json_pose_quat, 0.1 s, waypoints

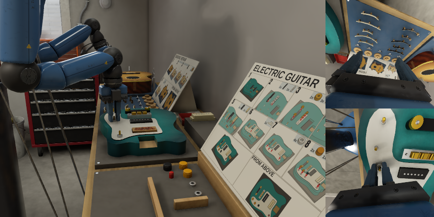R 298 -77 941, 0 0 -100, 99 12 0, 17. L 352 286 1065, 37 0 -93, 0 100 0, 94. Base. Camera 151 -1036 1260, 32 90 -28, 94 -33 1
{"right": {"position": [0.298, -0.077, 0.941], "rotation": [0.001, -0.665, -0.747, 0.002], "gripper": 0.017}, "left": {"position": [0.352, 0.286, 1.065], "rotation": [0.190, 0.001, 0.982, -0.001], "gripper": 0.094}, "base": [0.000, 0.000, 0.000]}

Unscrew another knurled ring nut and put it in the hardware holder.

{"right": {"rotation": [0.000, -0.622, -0.783, 0.003], "gripper": 0.008}, "left": {"position": [0.352, 0.286, 1.064], "rotation": [0.188, 0.001, 0.982, -0.001]}, "base": [0.000, 0.000, 0.001]}
